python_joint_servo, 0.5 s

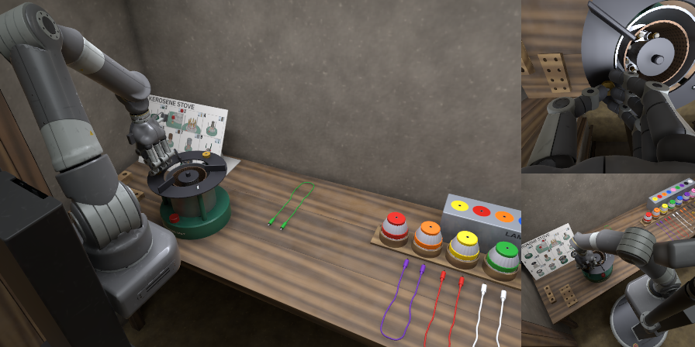R joints -76 27 -42 117 10 52 96, 415 296 1026, 1 -1 -100, 0 -100 1, 4, tips 0 -13 173, 30 10 176, 0 14 174, -30 10 176. Torso joints 836. Base. Camera -260 -677 1764, 64 50 -58, 57 -82 -8
arm.servo_j([-1.321, 0.465, -0.727, 2.049, 0.175, 0.912, 1.670])
arm.gripper.move(0.004)
arm.move_thumb(0.000, -0.013, 0.173)
arm.move_index(0.030, 0.010, 0.176)
arm.move_middle(0.000, 0.014, 0.174)
arm.move_ring(-0.030, 0.010, 0.176)
torso.move(0.836)
base.move(0.000, 0.000, 0.000)

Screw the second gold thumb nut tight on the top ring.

arm.servo_j([-1.340, 0.446, -0.746, 2.046, 0.141, 0.944, 1.697])
arm.gripper.move(0.033)
arm.move_thumb(0.000, -0.028, 0.176)
arm.move_index(0.030, 0.025, 0.178)
arm.move_middle(0.000, 0.027, 0.178)
arm.move_ring(-0.030, 0.025, 0.178)
base.move(0.000, 0.000, -0.001)
